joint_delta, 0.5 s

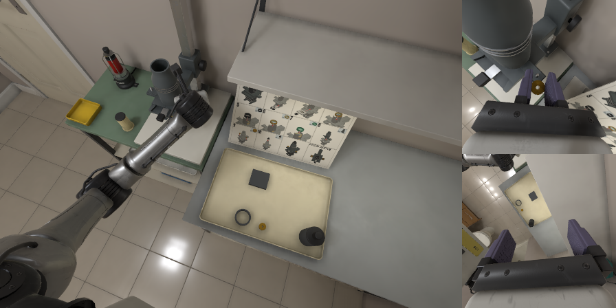R joints 125 6 -92 57 -59 100 -21, 554 18 711, 6 15 -99, 97 -23 2, 94. L joints 24 26 -24 105 -11 -93 -119, 576 331 245, 57 50 -65, 66 -75 0, 24. Torso joints 631. Base. Head 24 66. Camera 214 24 817, 37 17 -91, 41 -91 0

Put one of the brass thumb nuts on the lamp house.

L515505505464513527495477 B500500500
